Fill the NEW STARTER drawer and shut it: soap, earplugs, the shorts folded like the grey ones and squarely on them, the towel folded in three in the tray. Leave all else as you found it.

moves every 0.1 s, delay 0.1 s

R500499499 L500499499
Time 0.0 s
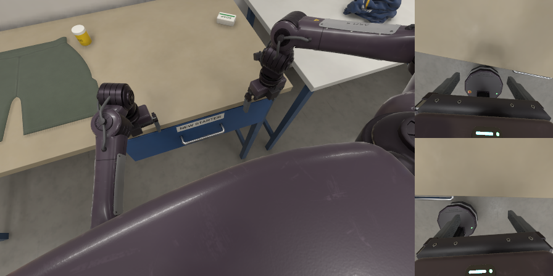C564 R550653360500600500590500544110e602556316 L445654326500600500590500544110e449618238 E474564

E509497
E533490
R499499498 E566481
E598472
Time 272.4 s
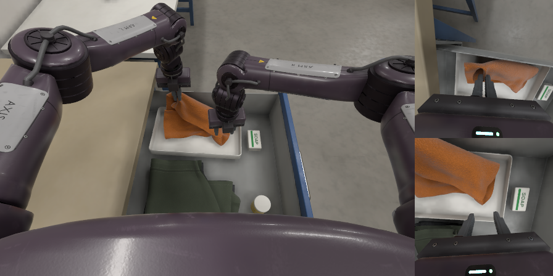C561 R516653342501599512599498511044e580562307 L473645375500600500600500503005e442553311 E500560

R499500497509487499504e505495499 L499491492
R500500498509488499500 L499491492500501500500
R500500498509488499500 L500491491
R499500497508487498500 L500491491500501500500e496492500
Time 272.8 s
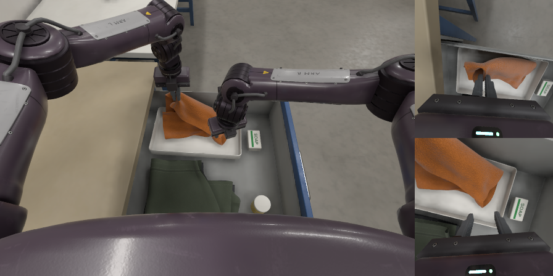C561 R517653342499597526595493530048e584560306 L473641372500600501600500502005e437551311 E500560

R499500497509487498500 L499491491e496490499
R499500497509487499503 L499491491e496492499
R500500497509487499500 L499492492e496493500
R499499498509487499500 L500492491499501500500
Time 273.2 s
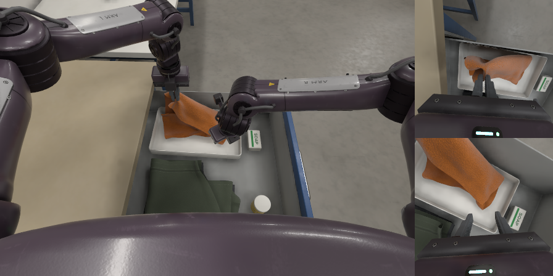C561 R516653341495592538587486547051e587559305 L473638369500600501600500502005e433546310 E500560

R499500497509487499500 L500492491
R499501497509488499500 L500494491
R499499497508488499500 L500494490e496494499
R498499497508487499500 L499494489e493492498
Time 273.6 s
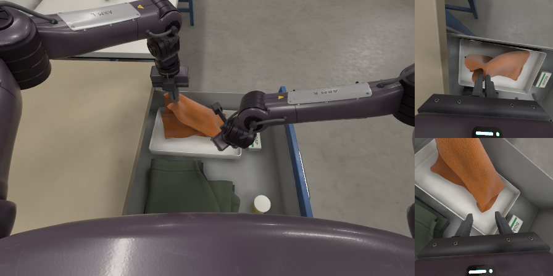C561 R516654340488587548576477561051e592559303 L473635365500600500600500501005e430544310 E500560

R498500497509487499503 L499494489
R498500496509487499500 L499496489500501500500
R498499496509487499500 L499495490
R498500496509487499500 L500495489
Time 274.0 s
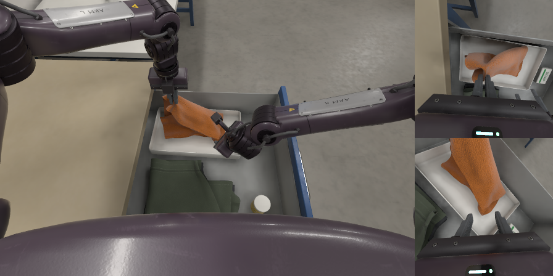C561 R515654339479580556562467571051e596557301 L473633361500600500600500500005e426541309 E500560

R498500496509487499504e510501493 L500496489e495495497
R499499497509487499500e513506491 L499496489e497494499
R499500496509487499500e511508491 L499496489
R498499496508488499500e510509491 L499496490
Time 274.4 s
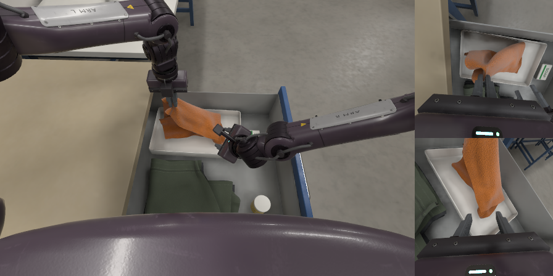C561 R514654338469573561547456577055e601557298 L473632357500600500600500500005e423539308 E500560

R498499496507490499500e509508492 L500497492
R499499497505493500500e506506494 L500498494
R499500498504495500500e505506495 L499498495
hold
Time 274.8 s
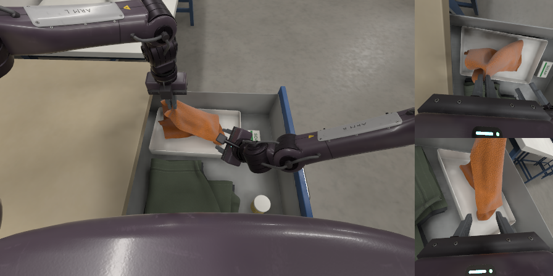C561 R514654337461568563536449578055e605560295 L472631354500600500600500500005e421539307 E500560

hold
hold
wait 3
L500500500
hold
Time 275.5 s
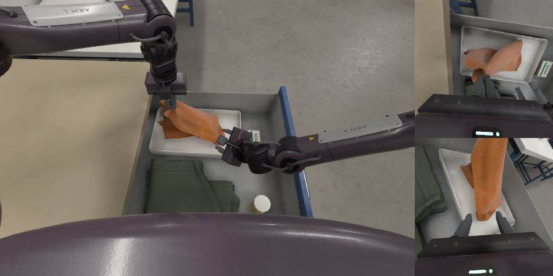C561 R514654337461567563535448578055e605561294 L472631354500600500600500500005e420538307 E500560

L500499500
hold
hold
R498501500500499500500
